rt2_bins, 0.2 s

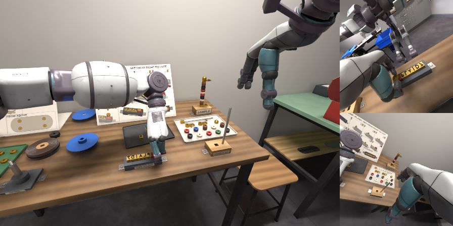R 659 -217 283, 0 0 -100, 100 0 0, 119, tips 21 -14 152, 30 130 154, 6 130 155. L 669 61 36, -5 -2 -100, 96 27 -5, 11, tips 28 -35 134, 27 -77 135, 9 -55 79. Camera 266 2 427, 88 2 -48, 3 -100 0

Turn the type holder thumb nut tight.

0 128 128 128 128 128 128 0 128 128 128 128 128 128 128 128 128 128 128 128 128 128 128 217 127 133 128 127 123 128 128 128 130
